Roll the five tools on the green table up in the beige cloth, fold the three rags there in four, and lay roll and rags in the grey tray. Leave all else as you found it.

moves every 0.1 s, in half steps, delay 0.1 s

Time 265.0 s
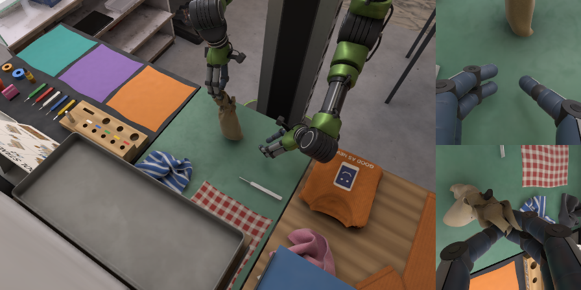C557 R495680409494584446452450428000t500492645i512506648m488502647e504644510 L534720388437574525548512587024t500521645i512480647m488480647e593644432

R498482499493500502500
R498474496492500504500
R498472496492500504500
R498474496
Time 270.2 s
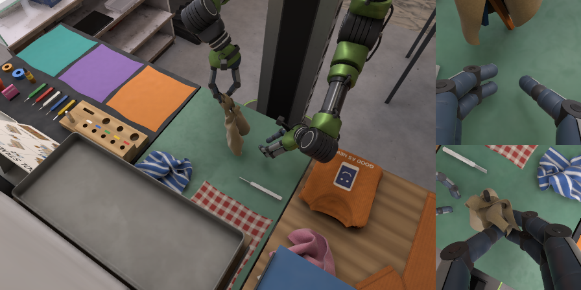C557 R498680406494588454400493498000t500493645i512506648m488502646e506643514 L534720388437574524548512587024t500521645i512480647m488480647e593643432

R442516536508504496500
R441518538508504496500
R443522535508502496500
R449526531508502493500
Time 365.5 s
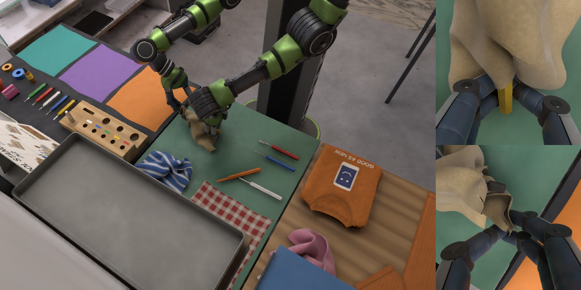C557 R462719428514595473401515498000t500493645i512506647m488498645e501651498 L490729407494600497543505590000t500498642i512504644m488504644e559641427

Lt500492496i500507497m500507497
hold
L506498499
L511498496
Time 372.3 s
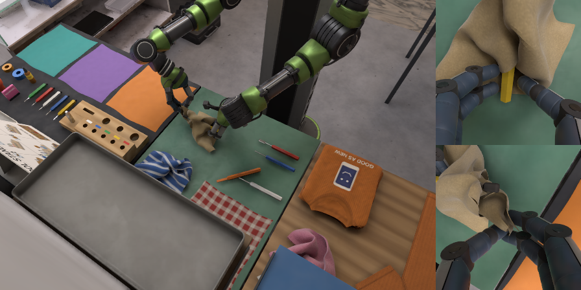C557 R462719428514595473401515498000t500493645i512506647m488498645e501651498 L491728411461591509523500597017t500518645i512483646m488484646e578648432

Lt500496500i500505500m500505500
Lt500496500i500505500m500505500
Lt500501500i500505500m500502500
Li500506500m500499500
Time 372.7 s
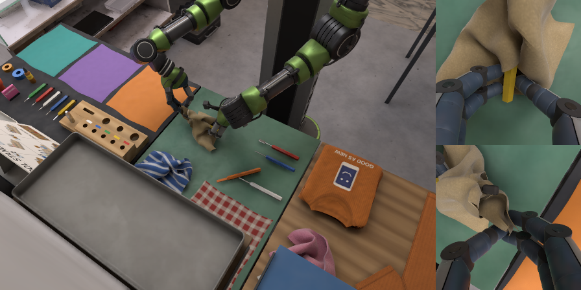C557 R462719428514595473401515498000t500493645i512506647m488498645e501651498 L491728411461591509523500597011t500515646i512487647m488487647e578648432

L502500501t500498499i500502499m500502499
Lt500485494i500510495m500511496
Lt500474487i500518490m500520491
Lt500469482i500524487m500524488
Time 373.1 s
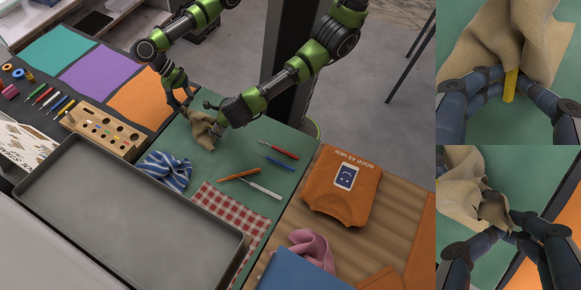C557 R462719428514595473401515498000t500493645i512506647m488498645e501651498 L491728411461591509523500597009t500515645i512489647m488488646e578648432

Lt500473486i500521490m500522490
Lt500480491i500516493m500517493
hold
hold
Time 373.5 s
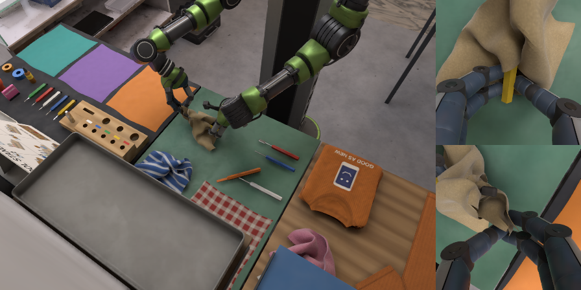C557 R462719428514595473401515498000t500493645i512506647m488498645e501651498 L491728411461591509523500597007t500513644i512489646m488488646e578648432

Lt500479490
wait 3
L507498498498502499500
L512498497498504496500
L518498496496504495500
L519498495498504493500
L519498495495504494500
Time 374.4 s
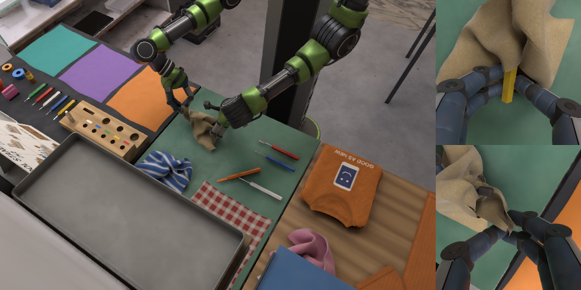C557 R462719428514595473401515498000t500493645i512506647m488498645e501651498 L492728410463592509525501597007t500513644i512489646m488488646e578648432

L519496495496504492500
L518496496496506492500
L519496495
L519498495496506495500
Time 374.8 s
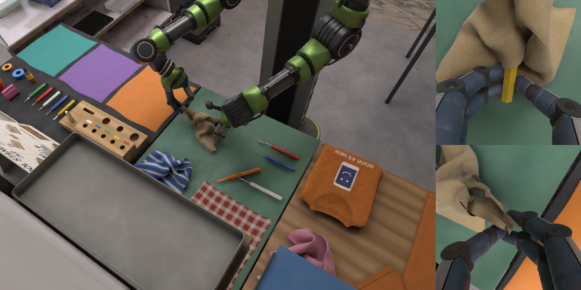C557 R462719428515595473401515498000t500493645i512505647m488498645e501651498 L495728409467594508528502596007t500513644i512489646m488488646e578648432

L521498496496504495500t500477488i500519491m500520491
L521498496496504492500t500474486i500521489m500522489
L522498494496504492500t500472484i500523488m500524488
L522498494496504492500
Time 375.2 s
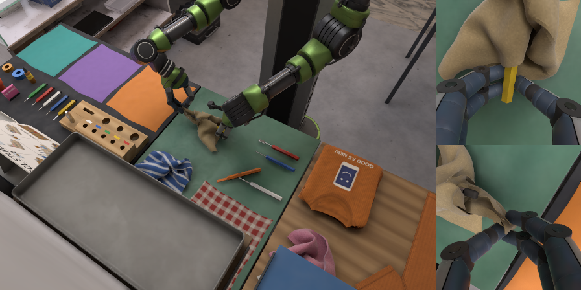C557 R463719428515595473401515498000t500493645i512505647m488498645e501651498 L498727408470595507530503595007t500513644i512489646m488488646e579649432

L522500494495504494500
Lt500472484
L515502496500502497500
hold
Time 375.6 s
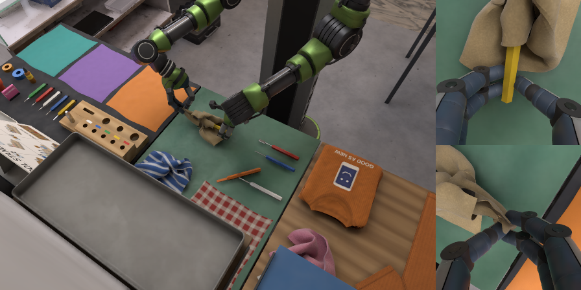C557 R463719428515595473401515498000t500493645i512505647m488497644e502651498 L500727407473596505533504594007t500513644i512489646m488489646e579649432

hold
L510504500500500497500
hold
hold
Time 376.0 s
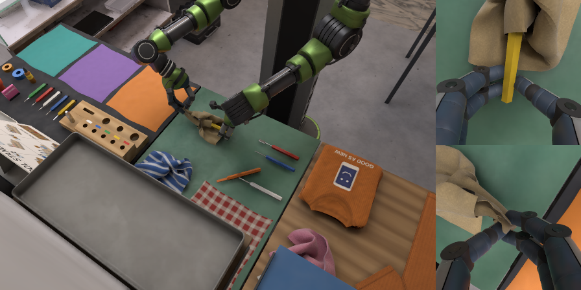C557 R463719428515595473401515498000t500493645i512505647m488497644e502651498 L500727407473596506533504594007t500513644i512489646m488489646e579649432

hold
hold
hold
Rt500529481
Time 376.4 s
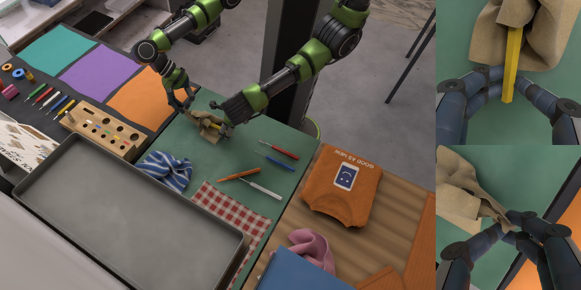C557 R463719428515595473401515498000t500493645i512505647m488497644e501651498 L500727407474596506533504594007t500513644i512489646m488489646e579649432

hold
hold
hold
hold
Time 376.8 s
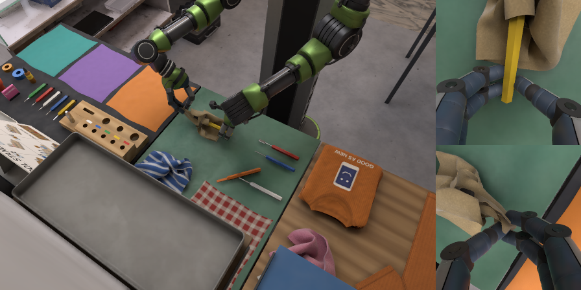C557 R463719428515595473401515498000t500493645i512505647m488498645e501651498 L500727407474596506533504594007t500513644i512489646m488489646e579649432

hold
hold
hold
hold
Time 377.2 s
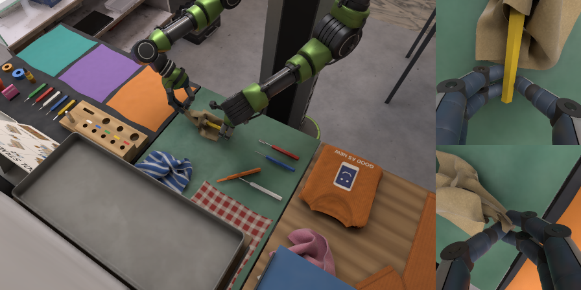C557 R463719428515595473401515498000t500493645i512505647m488497644e502651498 L500727407474596506533504594007t500513644i512489646m488489646e579649432

hold
hold
Rm500485491
hold
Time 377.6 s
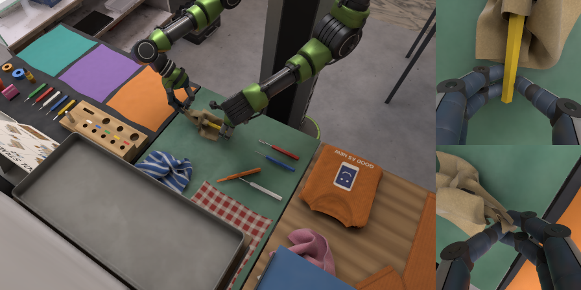C557 R463719428515595473401515498000t500493645i512505647m488495643e502651498 L500727407474596506533504594007t500513644i512489646m488489646e579649432

hold
hold
hold
hold
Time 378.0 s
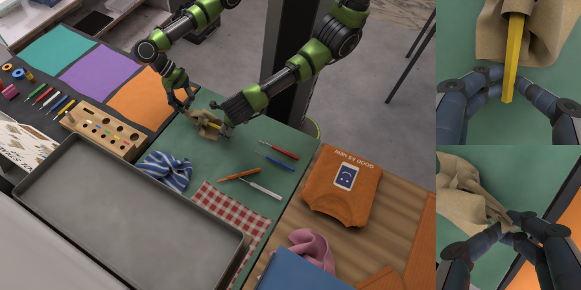C557 R463719428515595473401515498000t500493645i512505647m488493643e501651498 L500727407474596506533504594007t500513644i512489646m488489646e579649432

hold
hold
hold
hold
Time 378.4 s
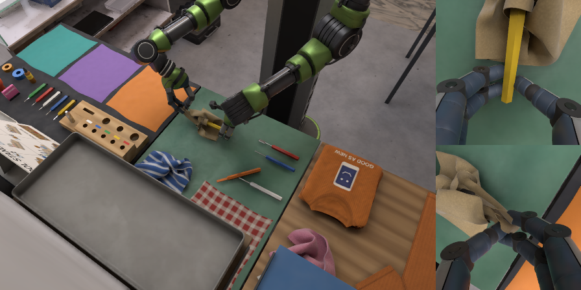C557 R463719428515595473401515498000t500494644i512505647m488492642e501651498 L500727407474596506533504594007t500513644i512489646m488489646e579649432

hold
hold
hold
hold
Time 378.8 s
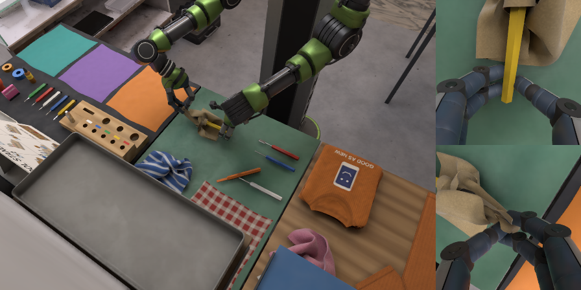C557 R463719428515595473401515498000t500494644i512505647m488492642e501651498 L500727407474596506533504594007t500513644i512489646m488489646e579649432

hold
hold
hold
hold
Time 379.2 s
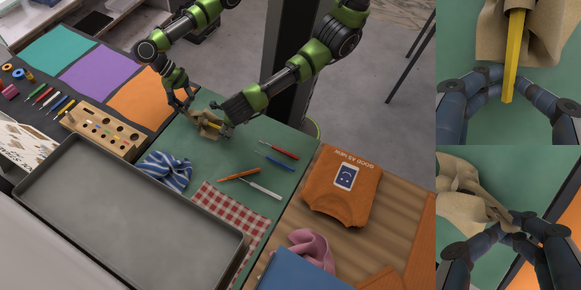C557 R463719428515595473401515498000t500494644i512505647m488492642e501651498 L500727407474596506533504594007t500513644i512489646m488489646e579649432

hold
hold
hold
hold
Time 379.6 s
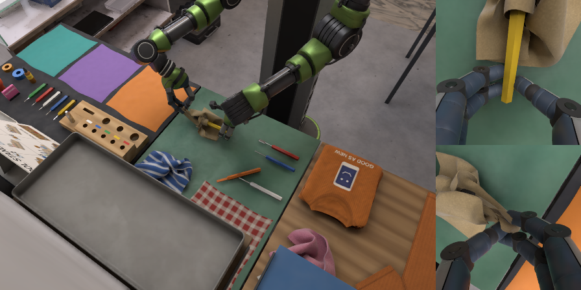C557 R463719428515595473401515498000t500494644i512505647m488492642e501651498 L500727407474596506533504594007t500513644i512489646m488489646e579649432

hold
hold
hold
hold
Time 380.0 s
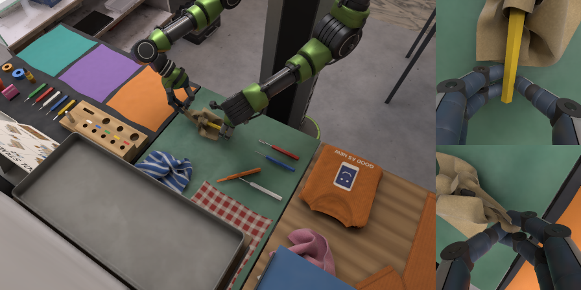C557 R463719428515595473401515498000t500494644i512505647m488492642e501651498 L500727407474596506533504594007t500513644i512489646m488489646e579649432

hold
hold
hold
hold
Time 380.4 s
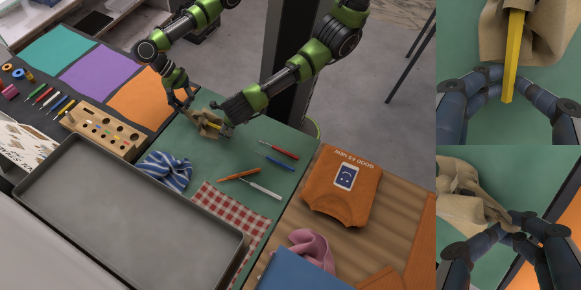C557 R463719428515595473401515498000t500494644i512505647m488492642e501651498 L500727407474596506533504594007t500513644i512489646m488489646e579649432

hold
hold
hold
hold
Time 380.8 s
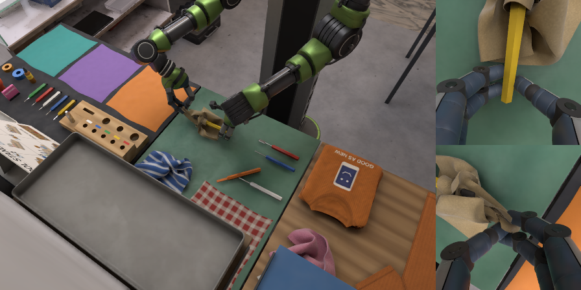C557 R463719428515595473401515498000t500494644i512505647m488492642e501651498 L500727407474596506533504594007t500513644i512489646m488489646e579649432

hold
hold
L511502498
hold
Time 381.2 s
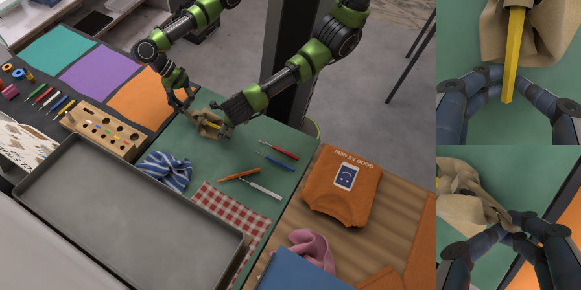C557 R463719428515595473401515498000t500494644i512505647m488492642e501651498 L500727407474596506533504594007t500513644i512489646m488489646e579649432

L512502497
hold
L512502497
hold
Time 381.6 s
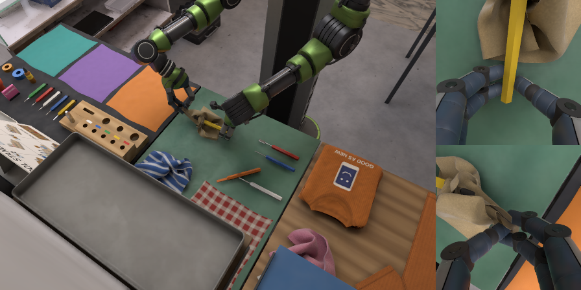C557 R463719428515595473401515498000t500495644i512505647m488493642e501651498 L501727407474596506533504594007t500513644i512489646m488489646e579649432

hold
Ri500475485
hold
Lt500487493i500513493m500513493
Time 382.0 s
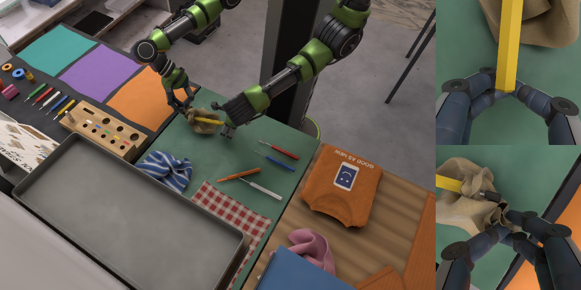C557 R462719428515595473401515498000t500495644i512506647m488493643e501651498 L502727407474597506533503594000t500499637i512499642m488499642e580649432

L502498501t500511508i500495504m500495504
Lt500510508i500496505m500496505
Lt500508507i500498504m500498504
Lt500503503i500500501
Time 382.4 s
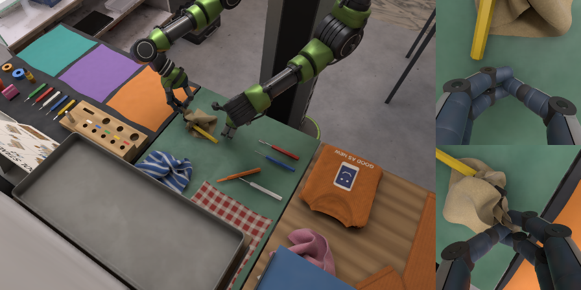C557 R462719428514595473401515498000t500495644i512506647m488493643e501651498 L502727407474596506533503594000t500506643i512495646m488495646e580649432

Lt500496498i500505498m500505498
Lt500483491i500514493m500514493
Lt500475484i500521488m500521488
hold
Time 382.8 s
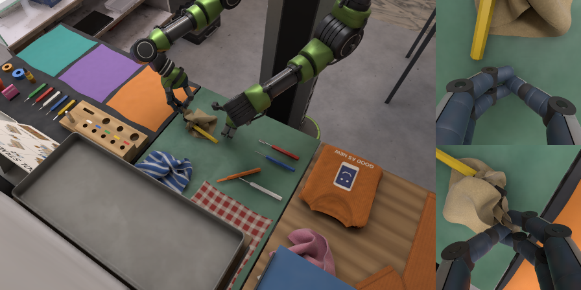C557 R462719428514595473401515498000t500495644i512506647m488493643e501651498 L502727407474596506533503594000t500503643i512499645m488499645e580649432

Lt500484491i500514493m500514493
Lt500492496i500508496m500508496
Lt500499500i500503499m500503499
Lt500504502i500498501m500498501
Li500498501m500498501
Lt500503500m500498500
Lt500502500i500499500
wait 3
Lt500502501
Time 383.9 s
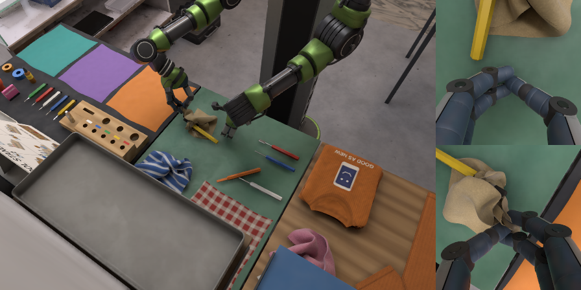C557 R462719428514595473401515498000t500495644i512506647m488493643e501651498 L502727407474596506533503594000t500505643i512498646m488497646e580649432

hold
hold
hold
hold
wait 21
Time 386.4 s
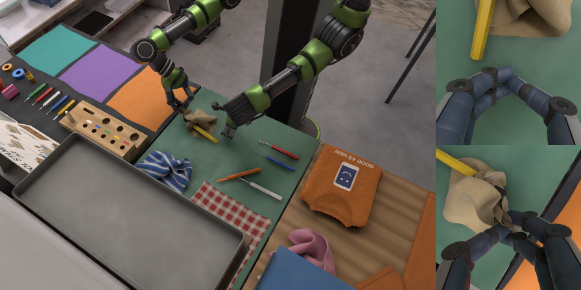C557 R462719428514595473401515498000t500495644i512506647m488493643e501651498 L502727407474596506533503594000t500505643i512498646m488497646e580649432

hold
hold
hold
hold
hold
hold
hold
hold
Li500499500
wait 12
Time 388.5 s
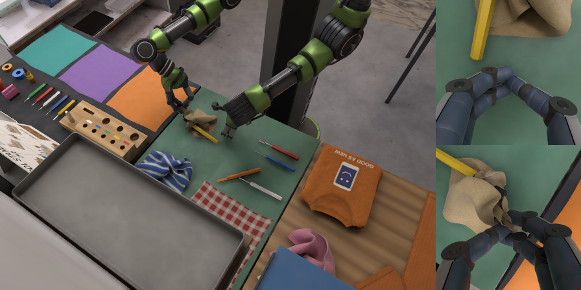C557 R462719428514595473401515498000t500495644i512506647m488493643e501651498 L502727407474596506533503594000t500506643i512497646m488497645e580649432

Lm500500501
hold
hold
Lm500500499
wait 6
L504488498497504500500t500502501i500499501m500499501
L506476495496506502500t500508501i500492501m500493501
L508468493494508501500t500515502i500484502m500485502
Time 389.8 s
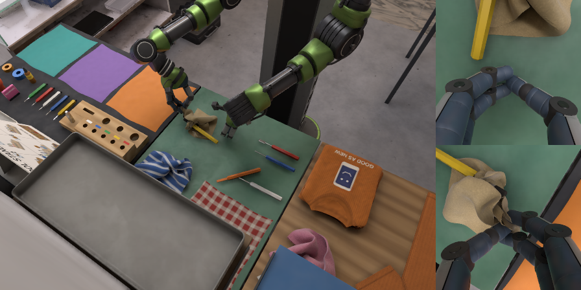C557 R462719428514595473401515498000t500495644i512506647m488493643e501651498 L502726406474596505535505594000t500508644i512495646m488496646e580649433

L505470494494508501500t500516502i500483501m500483501
L502474494494510501500t500511501
L498478493494510501500t500505500
L493482492494510498500
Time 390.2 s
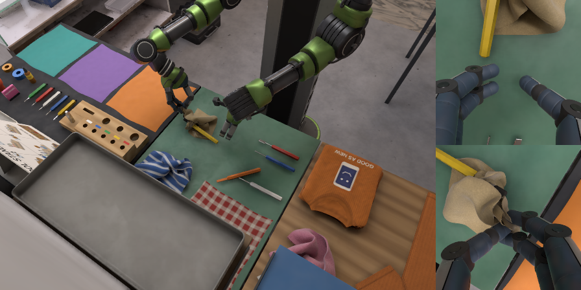C557 R462719428514595473401515498000t500495644i512506647m488493643e501651498 L503721405474596503540508591026t500523645i512479647m488480647e581649433

L488484493495508496500
L479488494495506496500t500499500i500500499
L471490498496506495500
L461490498495506496500
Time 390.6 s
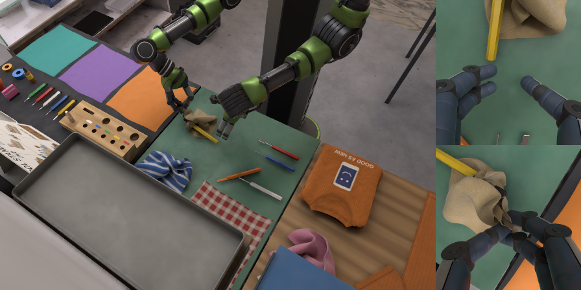C557 R462719428514595473401515498000t500495644i512506647m488493643e501651498 L499719404476597501544509589026t500522645i512479647m488479647e577648432

L456492499496508495500
L449492501495508496500
L447494500496506495500
L463496502
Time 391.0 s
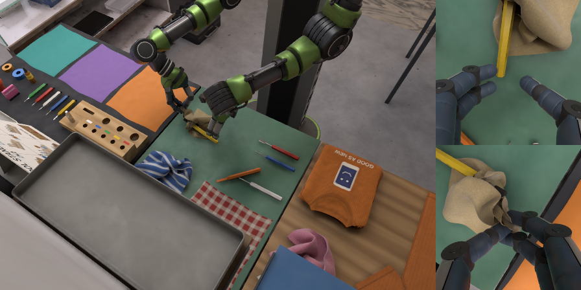C557 R462719428514595473401515498000t500495644i512506647m488493643e501651498 L491718403479598500548510587026t500522645i512479646m488479647e569645429

L482498501498502499500
hold
hold
hold
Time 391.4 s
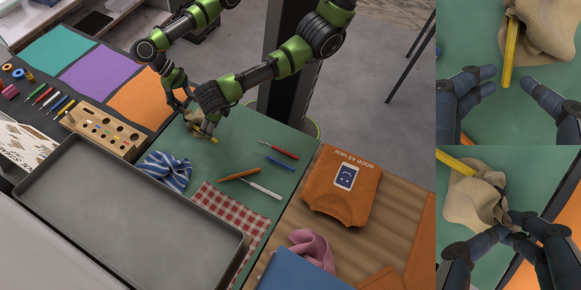C557 R462719428514595473401515498000t500495644i512506647m488493643e501651498 L488718404480598500549510587026t500522645i512479646m488479647e566644428

hold
hold
hold
hold
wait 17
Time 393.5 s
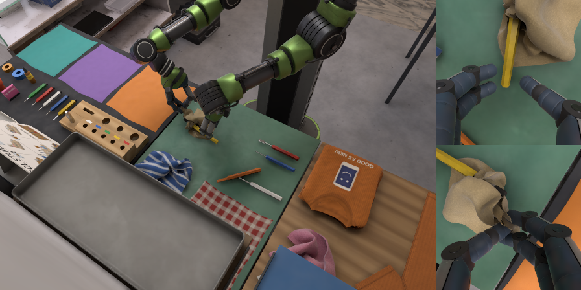C557 R462719428514595473401515498000t500495644i512506647m488493643e501651498 L488718403480598500549510587026t500522645i512479646m488479647e566644428

hold
hold
hold
hold
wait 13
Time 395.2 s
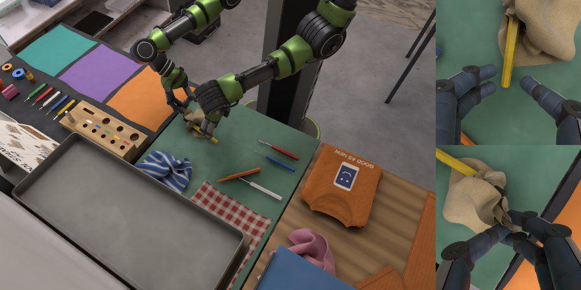C557 R462719428514595473401515498000t500495644i512506647m488493643e501651498 L488718403480598500549510587026t500522645i512479646m488479647e566644428

hold
hold
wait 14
L493504502503502500500t500498500i500501500m500503499
L486512505507506500500t500491497i500506498m500508497
